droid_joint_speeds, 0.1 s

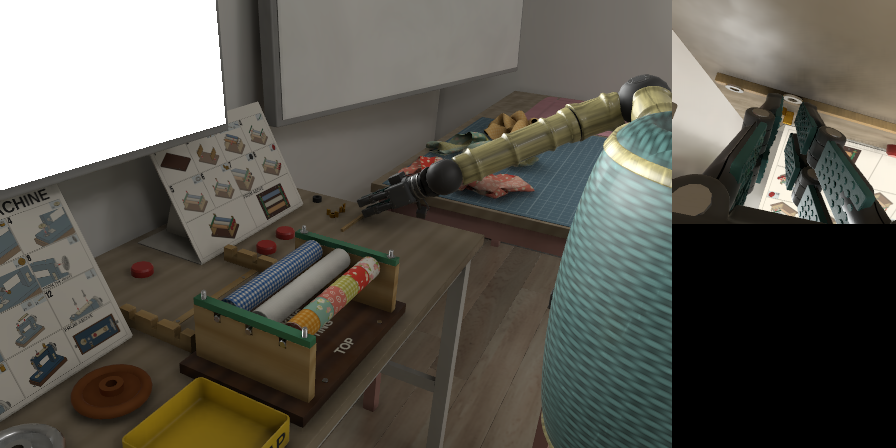R joints 114 71 43 115 -162 -32 -94, 800 -423 778, 84 9 -53, -10 99 0, 14. Torso joints 502. Base. Camera 19 851 1394, 52 -75 -41, -81 -58 4

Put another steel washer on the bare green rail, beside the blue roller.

[0.13, -0.32, 0.05, 0.13, 0.78, -0.51, 0.04, 0.89, -0.006, 0.000, 0.000, 0.00]
